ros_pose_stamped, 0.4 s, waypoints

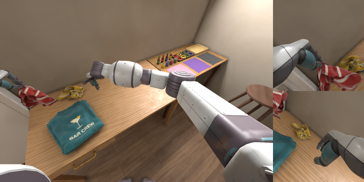R 659 324 980, 6 5 -100, 73 68 8, 36, tips 21 30 154, 30 86 155, 6 86 154. L 542 722 1110, 41 11 -91, -87 -23 -42, 0, tips 22 -48 154, 32 -61 154, 7 -59 154. Base. Head 0 49. Camera 107 0 1545, 66 0 -75, 0 -100 0
right_pose: {position: {x: 0.6593, y: 0.3238, z: 0.9799}, orientation: {x: 0.401, y: 0.915, z: 0.037, w: 0.018}}
right_gripper: {position: 0.0357}
right_thumb: {thumb_x: 0.0214, thumb_y: 0.0302, thumb_z: 0.1536}
right_index: {index_x: 0.0298, index_y: 0.0863, index_z: 0.1548}
right_middle: {middle_x: 0.0060, middle_y: 0.0863, middle_z: 0.1545}
left_pose: {position: {x: 0.5415, y: 0.7224, z: 1.1102}, orientation: {x: -0.774, y: 0.594, z: -0.132, w: 0.173}}
left_gripper: {position: 0.0000}
left_thumb: {thumb_x: 0.0221, thumb_y: -0.0476, thumb_z: 0.1539}
left_index: {index_x: 0.0316, index_y: -0.0609, index_z: 0.1545}
left_middle: {middle_x: 0.0074, middle_y: -0.0594, middle_z: 0.1540}
base: {forward: 0.0000, left: 0.0000, turn_left: 0.000}
head: {pan: 0.001, tilt: 0.848}

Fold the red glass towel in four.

right_pose: {position: {x: 0.6597, y: 0.3240, z: 0.9809}, orientation: {x: 0.402, y: 0.915, z: 0.037, w: 0.018}}
right_gripper: {position: 0.0356}
right_thumb: {thumb_x: 0.0215, thumb_y: 0.0299, thumb_z: 0.1536}
right_index: {index_x: 0.0298, index_y: 0.0857, index_z: 0.1550}
left_pose: {position: {x: 0.5466, y: 0.7063, z: 1.2024}, orientation: {x: -0.760, y: 0.610, z: -0.141, w: 0.172}}
left_thumb: {thumb_x: 0.0252, thumb_y: -0.0809, thumb_z: 0.1395}
left_index: {index_x: 0.0284, index_y: -0.0413, index_z: 0.1456}
left_middle: {middle_x: 0.0065, middle_y: -0.0504, middle_z: 0.1491}
base: {forward: 0.0001, left: 0.0001, turn_left: 0.000}
